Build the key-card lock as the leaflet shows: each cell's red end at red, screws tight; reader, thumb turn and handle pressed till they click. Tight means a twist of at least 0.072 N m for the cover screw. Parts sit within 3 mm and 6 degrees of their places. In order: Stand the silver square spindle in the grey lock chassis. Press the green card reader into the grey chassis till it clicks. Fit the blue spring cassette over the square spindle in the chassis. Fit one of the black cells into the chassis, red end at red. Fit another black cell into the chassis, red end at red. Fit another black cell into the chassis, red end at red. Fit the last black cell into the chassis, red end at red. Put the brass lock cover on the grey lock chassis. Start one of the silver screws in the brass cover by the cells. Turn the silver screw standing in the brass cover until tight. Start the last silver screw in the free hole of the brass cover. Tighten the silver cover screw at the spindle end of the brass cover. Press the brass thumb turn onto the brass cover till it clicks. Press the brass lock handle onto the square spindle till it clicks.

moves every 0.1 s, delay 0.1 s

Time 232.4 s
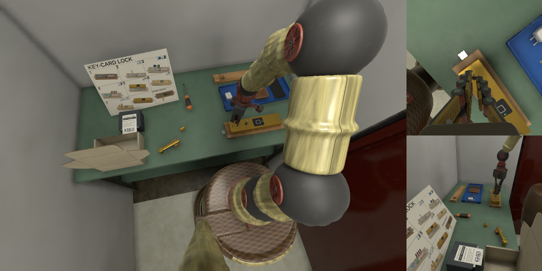C567 R543703359500600502540498592007e544543303

R502513496499496500500
R501508498
hold
hold
R500498499
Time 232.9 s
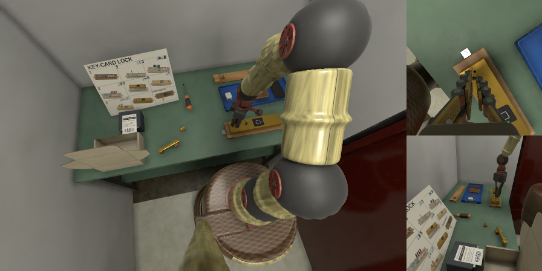C567 R544709356500600500534500594007e544547307

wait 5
R500499499
hold
hold
R501499500
R501500500
R501501500
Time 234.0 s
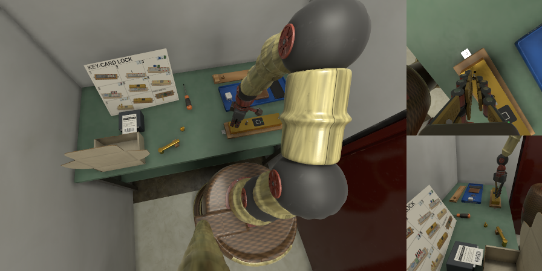C567 R544710357500600500534500594007e544547308

R501503500500499500500
R501505500
R500506500
R500507499
R501507499
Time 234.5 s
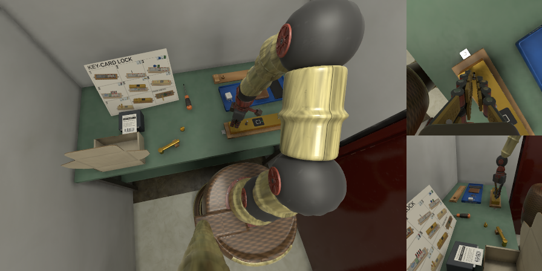C567 R544712357500600500533500594007e544549310

R501507499
R501504499
R500502499
R500500499
hold
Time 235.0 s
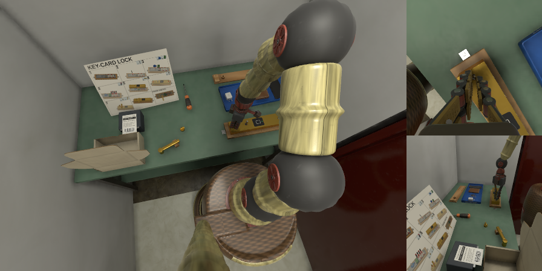C567 R544716357500600500533500594007e544551312

R501499500
hold
hold
R500500499
R500502499
R500503499
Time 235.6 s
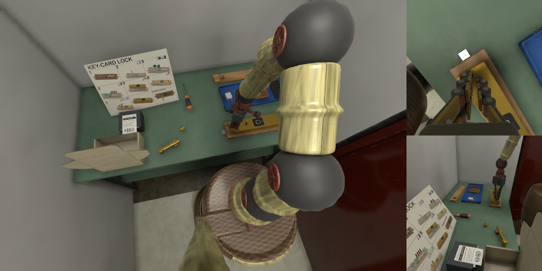C567 R544716357500600500533500594007e544551313

R501502499
hold
hold
R500502498500518500500
R500502498500536500500
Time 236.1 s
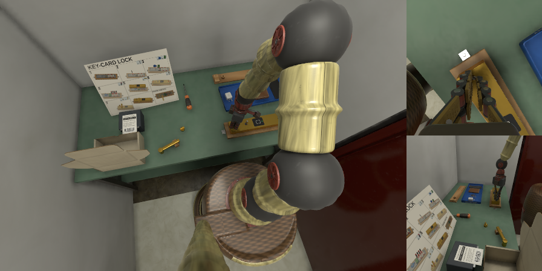C567 R544717357500600500533500594007e544552314

R499502497500544500500
R499501498500545500500
R499501498500545500500
R499501498500545500500
R499501498500545500500
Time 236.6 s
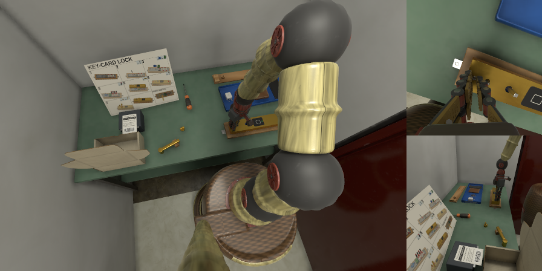C567 R543717357500600500587500549007e543551314

R499501499500544500500
R499501499500544501500
R499501499500544501500
R499501499500544500500
R499501500500544500500
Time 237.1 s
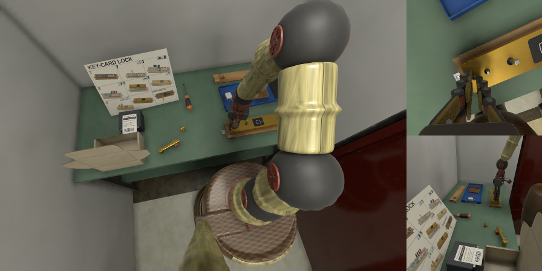C567 R542717356500600500596500472007e543551314

R499501500500545500500
R500501500500545500500
R500501500500544500500
R500501500500544501500
R500501500500544500500
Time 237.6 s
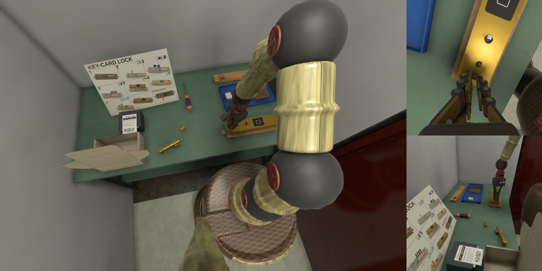C567 R541717357500600500548500412007e542552314

R501501500500544500500
R501501500500544500500
R501501500500544500500
R501500500500544500500
R502500500500544500500
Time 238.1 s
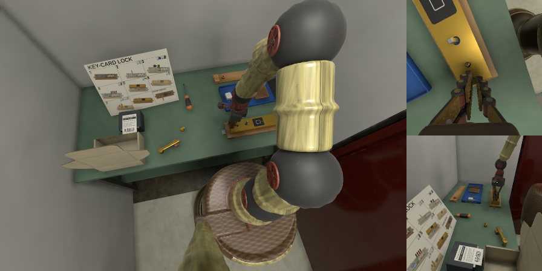C567 R541717358500600500472500404007e542552314

R502500500500544500500
R502500500500544500500
R502500499500544500500
R502500499500541500500
R501500499500527500500
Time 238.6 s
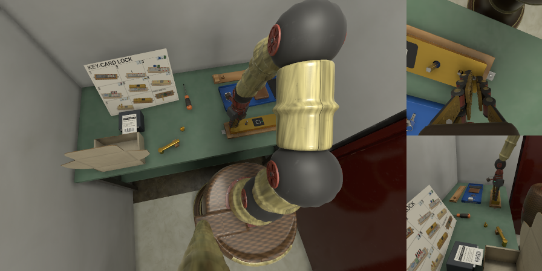C567 R541717359500600500412500452007e542552315

hold
hold
R500500498
R500500498500500500510
R500500498500501500506
hold
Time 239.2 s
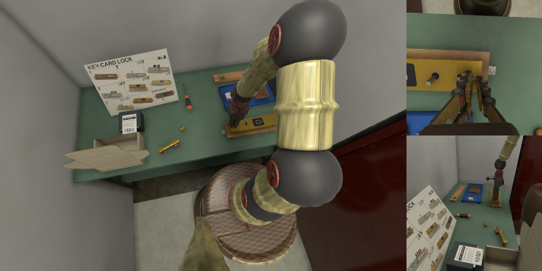C567 R542717359500600500403500474007e543552315

hold
R500500498500497500500
R500500498500483500500
R499499498500468500500
R499498498500461501500
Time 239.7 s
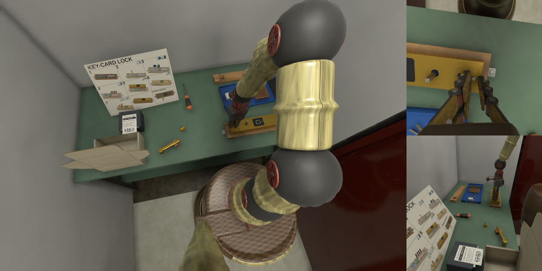C567 R541717359500600500408500460013e542552315

R499498497500460501500
R500498497501460500500
R500498497501459500500
R500498497500458500500
R500499497500458500500
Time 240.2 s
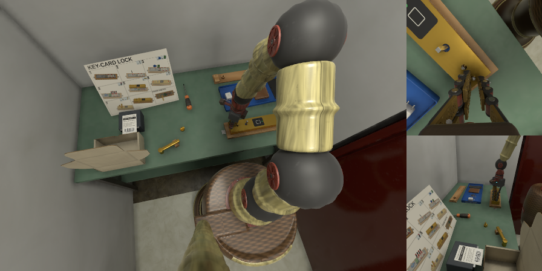C567 R541717358500600500459500409013e542552314

R500499497500458500500
R501499497500458500500
R502498497500457500500
R502498497500457500500
R502499498500458500500
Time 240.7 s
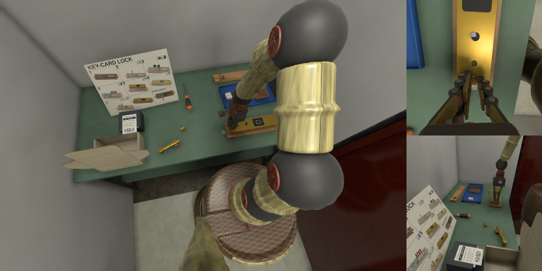C567 R541717357500600500535500406013e542551314

R502499498500458500500
R502499498500457500500
R502498498500457500500
R503498498500458500500
R503499498500458500500
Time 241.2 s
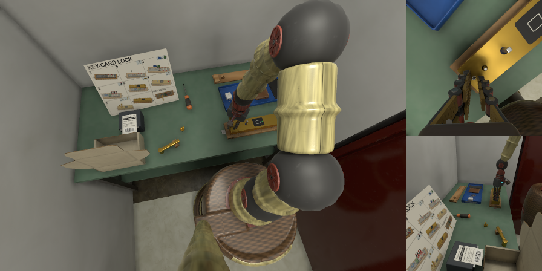C567 R542717356500600500590500457013e543551313

R503499499500458500500
R503499499500458500500
R503499500500458500500
R502499500500459500500
R502499500500460500500
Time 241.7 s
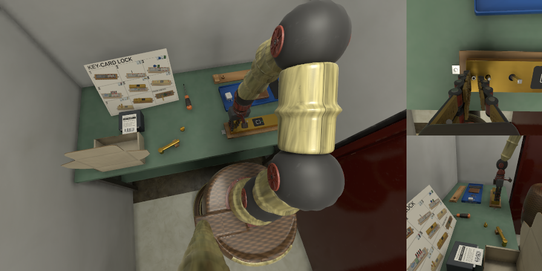C567 R543717356500600500595500531013e543551313

R502499500500462500500
R502499500500475500500
hold
hold
hold
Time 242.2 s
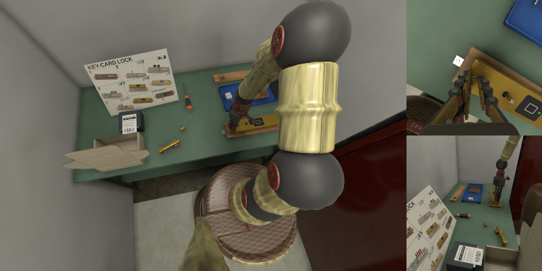C567 R543717356500600499573500568013e544552314

R500499499501500500487
hold
hold
hold
hold
hold
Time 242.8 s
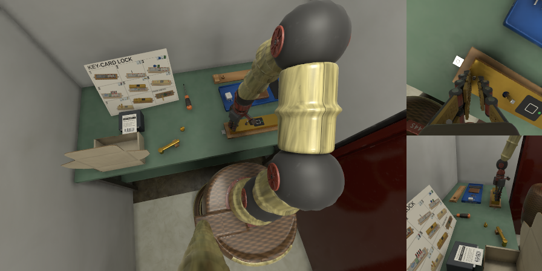C567 R543717356500600500573500568012e543552314

hold
hold
hold
hold
R501498499500509500500
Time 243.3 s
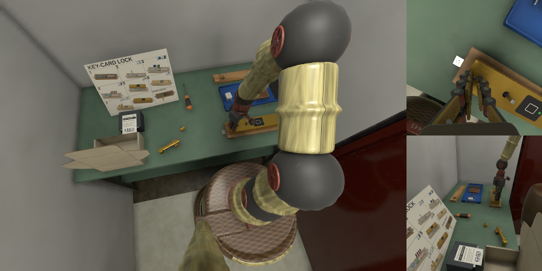C567 R543717356500600500573500568008e544552313

R500498498500525500500
R500498498500537500500
R499498498500542500500
R499498498500543500500
R499498499500542501500
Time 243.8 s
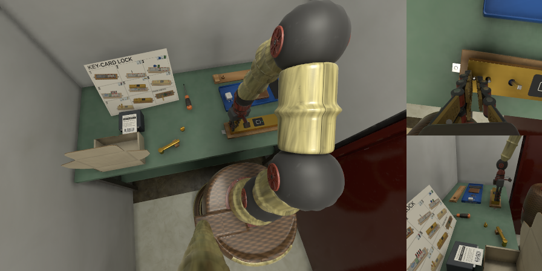C567 R543717356500600500596500529007e543552313

R499498499500542501500
R499499499500542500500
R499499499500541500500
R499498500500541500500
R500498500500541500500
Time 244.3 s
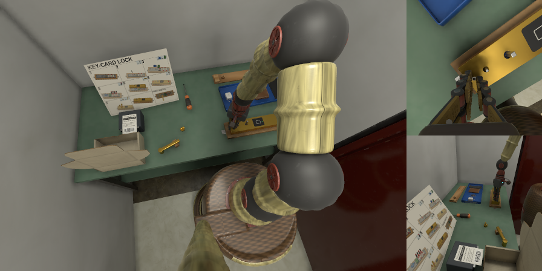C567 R542717356500600500592500461007e543552313

R500499500500541501500
R500499500500542501500
R500498500500542500500
R500499500500541500500
R501499500500541500500
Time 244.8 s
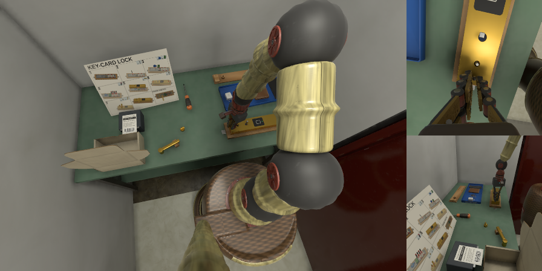C567 R541717357500600500534500406007e542552314

R501499500500541500500
R501499500500541500500
R501499500500541500500
R501499500499542500500
R502499500499542500500
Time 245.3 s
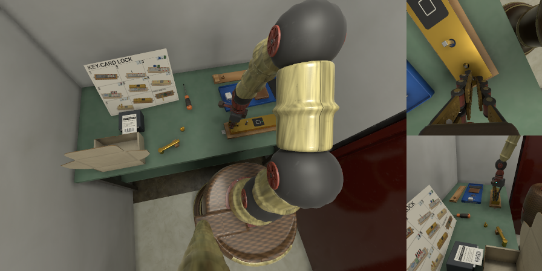C567 R541718358500600500461500408007e542552314

R502499500500541500500
R502499500500541500500
R502499500500542500500
R502499499500533500500
R501499499500516500500
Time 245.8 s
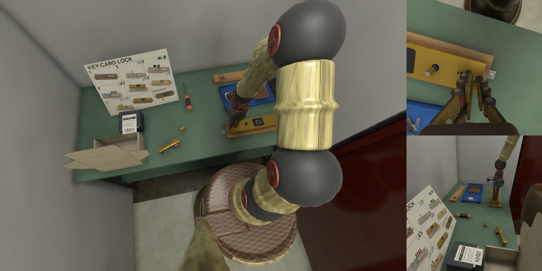C567 R541718359500600500409500459007e543552315

hold
hold
R500499499500500500510
R500499499500500500506
hold
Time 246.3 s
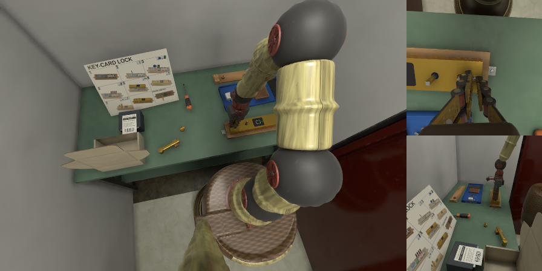C567 R542718359500600500404500473007e543552315

hold
hold
hold
R501499499500498500500
R500499498500484500500
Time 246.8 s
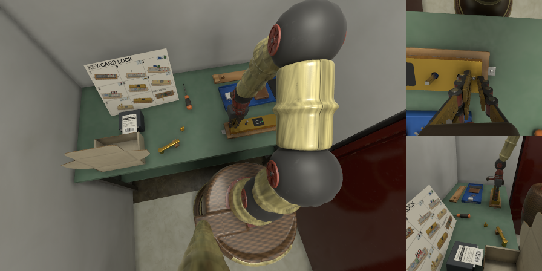C567 R542717359500600500404500473013e543552315

R499499498500469500500
R499499498500461500500
R499498498500460500500
R500498498500460500500
R500498497500459501500
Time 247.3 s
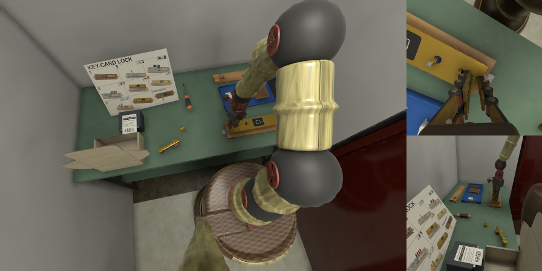C567 R541717358500600500425500434014e542552315

R500499497500458501500
R501498497500458500500
R501498498500458500500
R501499498500458500500
R501499497500458500500
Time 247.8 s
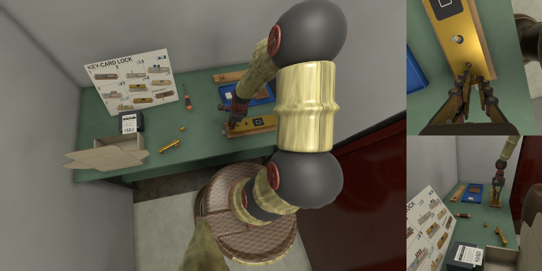C567 R541717357500600500497500400014e542552314

R501499497500457500500
R502498497500457500500
R502498497500458500500
R503498498500458501500
R503499498500458501500
